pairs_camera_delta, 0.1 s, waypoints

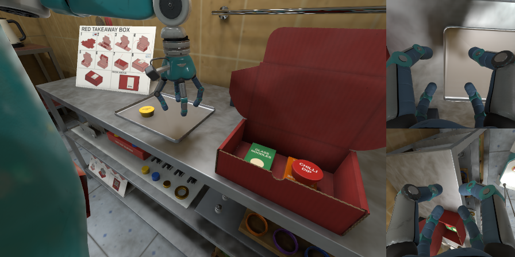R 419 178 -23, 18 44 88, -98 12 14, 36, tips 0 -24 123, 24 0 123, 0 25 123, -24 0 123. L -34 -65 437, 2 82 57, -97 15 -18, 69, tips 0 41 123, 41 0 123, 0 -41 123, -41 0 123. Base. Head 49 34. Camera 1055, 0 -83 -57

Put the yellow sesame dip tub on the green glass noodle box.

R: position x=+0 y=-1 z=+0 rotation rx=-0.2 ry=+0.0 rz=+0.2 grip=+1 thumb thumb_x=+0 thumb_y=+0 thumb_z=+0 index index_x=-1 index_y=+0 index_z=+0 middle middle_x=+0 middle_y=+0 middle_z=+0 ring ring_x=+0 ring_y=+0 ring_z=+0 | L: position x=-63 y=-24 z=+38 rotation rx=-0.6 ry=+1.0 rz=+1.1 grip=+1 thumb thumb_x=+0 thumb_y=+0 thumb_z=+0 index index_x=+0 index_y=+0 index_z=+0 middle middle_x=+0 middle_y=+0 middle_z=+0 ring ring_x=+0 ring_y=+0 ring_z=+0 | base forward=+0 left=+0 turn_left=+0.0 | head pan=-0.1 tilt=+0.0
